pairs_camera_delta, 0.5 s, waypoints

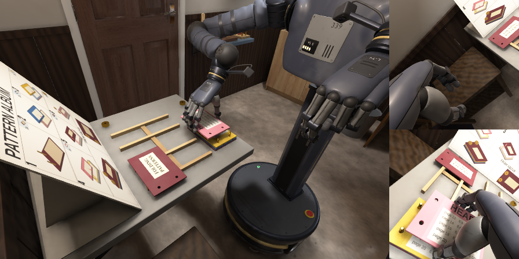R 40 -25 688, 3 84 55, -75 38 -55, 91, tips 22 -4 125, 21 103 125, 4 102 125, -12 101 121, -28 107 101. L 225 -1 368, -4 79 62, 86 -29 42, 34, tips 15 -23 125, 24 -71 126, 6 -71 126, -10 -40 66, -21 -39 60. Base. Camera 451, 4 -79 -61

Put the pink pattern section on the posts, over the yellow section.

R: position x=+26 y=+8 z=+0 rotation rx=-0.7 ry=+0.1 rz=-0.2 grip=-15 thumb thumb_x=-2 thumb_y=+20 thumb_z=+2 index index_x=+0 index_y=-7 index_z=+2 middle middle_x=+1 middle_y=-9 middle_z=+0 ring ring_x=+1 ring_y=-7 ring_z=+1 | L: position x=+0 y=+0 z=+0 grip=+1 thumb thumb_x=+0 thumb_y=+0 thumb_z=+0 index index_x=+0 index_y=+0 index_z=+0 middle middle_x=+0 middle_y=+0 middle_z=+0 ring ring_x=+0 ring_y=+0 ring_z=+0 little little_x=+0 little_y=+0 little_z=+0 | base forward=+0 left=+0 turn_left=+0.0
